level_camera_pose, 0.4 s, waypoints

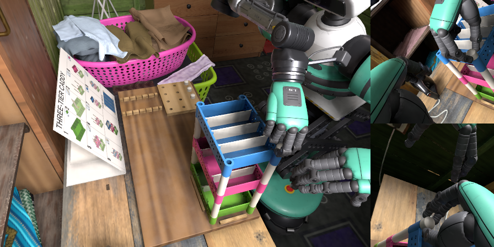R 224 415 346, -2 100 -6, -6 -7 -100, 11, tips 14 34 124, 24 61 125, 6 59 125, -10 43 56, -22 42 51. L 268 391 233, -24 97 8, 92 25 -31, 96, tips 15 12 123, 21 -106 124, 4 -106 125, -12 -107 122, -28 -104 102. Base. Camera 752, 3 72 70, 100 -4 0
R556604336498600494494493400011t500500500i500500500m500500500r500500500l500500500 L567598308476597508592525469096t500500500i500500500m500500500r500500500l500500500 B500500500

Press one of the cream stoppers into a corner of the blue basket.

R556608336499600495494494400000t505531486i497484494m499485493r500499500
